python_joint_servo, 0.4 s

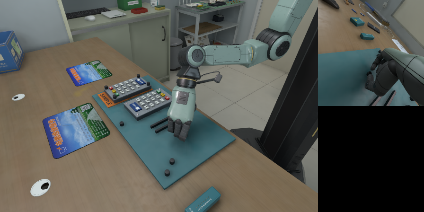R joints -16 9 90 28 -75 -52, 537 242 21, 0 0 -100, 41 91 0, 7, tips 23 38 129, 24 75 130, 8 53 90, -13 48 80. Torso joints 670. Base. Camera 656 705 522, -6 -78 -62, -100 9 -2
arm.servo_j([-0.280, 0.151, 1.569, 0.494, -1.303, -0.902])
arm.gripper.move(0.007)
arm.move_thumb(0.023, 0.038, 0.129)
arm.move_index(0.024, 0.075, 0.130)
arm.move_middle(0.008, 0.053, 0.090)
arm.move_ring(-0.013, 0.048, 0.080)
torso.move(0.670)
base.move(0.000, 0.000, 0.000)

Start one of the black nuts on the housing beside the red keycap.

arm.servo_j([-0.280, 0.149, 1.558, 0.498, -1.289, -0.912])
arm.gripper.move(0.006)
arm.move_thumb(0.022, 0.038, 0.129)
arm.move_ring(-0.013, 0.049, 0.080)
